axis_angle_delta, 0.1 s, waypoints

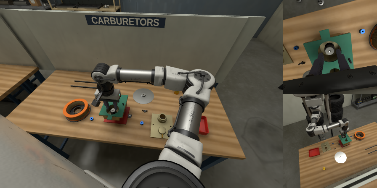R 511 341 134, 0 1 -100, -33 94 1, 34. Base. Head 26 47. Camera 242 35 640, 61 30 -73, 44 -90 0

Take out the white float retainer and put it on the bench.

position: 0.0 0.0 -2.4; rotation: 0.25 -0.96 0.13 0.1; gripper: 3.4
base: 0.0 0.0 0.0
head: 0.1 0.0
